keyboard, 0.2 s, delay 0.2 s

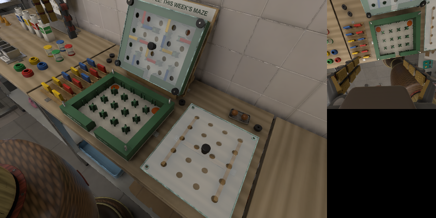R -299 245 516, 0 100 0, 74 0 -67, 132. Base. Camera 1453, 4 76 65, 100 -5 0

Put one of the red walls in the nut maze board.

> a3 f19 w17 e5 x40
